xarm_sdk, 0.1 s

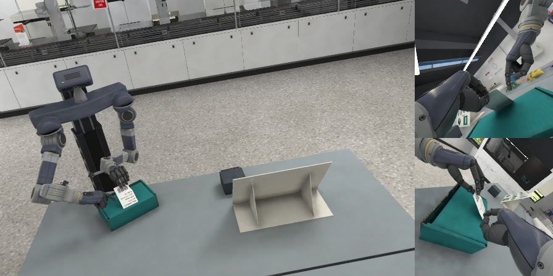R 552 -154 917, 3 20 -98, 15 97 21, 0, tips 32 78 94, 28 110 122, 6 40 64, -10 37 59, -22 37 54. L 488 -32 949, 87 3 -50, -50 -1 -87, 0, tips 15 -42 123, 21 -53 125, 5 -55 125, -12 -48 121, -27 -51 110. Base. Camera 1915 -316 1932, -76 43 -50, 55 82 -14
right.set_servo_cartesian([551.6, -153.6, 917.3, 168.1, 0.1, 171.2])
right.set_gripper_position(0)
right.move_thumb(32.3, 77.9, 94.2)
right.move_index(28.5, 110.0, 121.6)
right.move_middle(5.7, 40.1, 63.6)
right.move_ring(-9.8, 37.4, 58.7)
right.move_little(-21.9, 37.2, 54.3)
left.set_servo_cartesian([487.7, -31.7, 948.8, -119.8, 0.2, -88.4])
left.set_gripper_position(0)
left.move_thumb(15.2, -42.4, 123.4)
left.move_index(20.6, -53.0, 125.2)
left.move_middle(4.5, -55.2, 125.2)
left.move_ring(-12.3, -48.2, 121.4)
left.move_little(-27.2, -51.3, 109.6)
base.move(0.0, 0.0, 0.0)

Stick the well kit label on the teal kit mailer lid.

right.set_servo_cartesian([551.1, -126.7, 915.6, 168.0, 0.1, 171.2])
right.move_thumb(32.3, 77.8, 94.2)
right.move_index(28.3, 109.1, 121.6)
right.move_middle(5.7, 40.2, 63.5)
right.move_ring(-9.9, 37.7, 58.4)
right.move_little(-21.7, 37.3, 54.3)
left.set_servo_cartesian([479.4, -32.9, 935.2, -120.0, 0.3, -88.4])
left.move_thumb(17.9, -48.7, 121.3)
left.move_index(20.3, -46.1, 122.5)
left.move_middle(4.6, -52.9, 124.2)
left.move_ring(-12.3, -49.0, 121.3)
left.move_little(-28.0, -52.0, 109.5)
base.move(-0.2, 0.0, 0.0)
